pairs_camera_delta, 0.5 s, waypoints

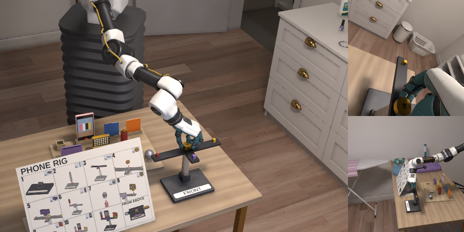R 49 104 1902, -6 81 58, 99 -3 15, 26, tips 15 25 124, 23 66 125, 6 66 125, -10 41 62, -21 40 56. Base. Camera 1373, 5 -81 -58

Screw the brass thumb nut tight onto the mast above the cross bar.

position x=-2 y=-1 z=+0 rotation rx=-2.0 ry=+26.4 rz=+19.1 grip=-16 thumb thumb_x=+1 thumb_y=+15 thumb_z=-3 index index_x=-1 index_y=-8 index_z=-2 middle middle_x=+0 middle_y=-8 middle_z=-3 ring ring_x=+0 ring_y=+1 ring_z=-5 little little_x=+0 little_y=+1 little_z=-4 | base forward=+0 left=+0 turn_left=+0.0
